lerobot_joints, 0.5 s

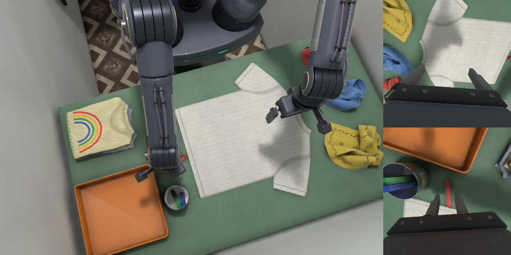R joints -23 51 -40 89 14 47 53, 525 -232 63, 0 0 -100, -92 -39 0, 35. L joints -16 32 -3 89 -20 65 23, 496 144 193, 0 0 -100, 0 -100 0, 110. Torso joints 495. Base. Camera 653 -196 984, -24 7 -97, 29 96 0
{"right_j1.pos": -22.9, "right_j2.pos": 50.9, "right_j3.pos": -39.9, "right_j4.pos": 88.9, "right_j5.pos": 13.6, "right_j6.pos": 46.8, "right_j7.pos": 53.4, "right_grip.pos": 32, "left_j1.pos": -15.5, "left_j2.pos": 32.3, "left_j3.pos": -2.5, "left_j4.pos": 89.2, "left_j5.pos": -20.2, "left_j6.pos": 64.6, "left_j7.pos": 23.0, "left_grip.pos": 100, "t1.pos": 495.2, "forward.pos": 0.0, "left.pos": 0.0, "turn_left.pos": 0.0}

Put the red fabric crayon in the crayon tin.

{"right_j1.pos": -21.9, "right_j2.pos": 52.3, "right_j3.pos": -39.2, "right_j4.pos": 89.0, "right_j5.pos": 14.1, "right_j6.pos": 45.2, "right_j7.pos": 53.2, "right_grip.pos": 32, "left_j1.pos": -15.5, "left_j2.pos": 32.3, "left_j3.pos": -2.5, "left_j4.pos": 89.2, "left_j5.pos": -20.2, "left_j6.pos": 64.7, "left_j7.pos": 23.0, "left_grip.pos": 100, "t1.pos": 495.2, "forward.pos": 0.2, "left.pos": -0.2, "turn_left.pos": 0.0}
